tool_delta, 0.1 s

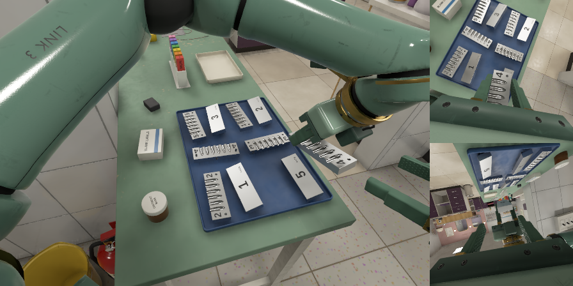R 254 270 194, -49 26 83, -86 -1 -50, 70. L 174 308 316, -20 88 43, 90 -2 44, 39. Camera 473, 0 72 69, 100 0 0

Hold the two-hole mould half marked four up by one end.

R500500506500500499500 L501507478503495494461
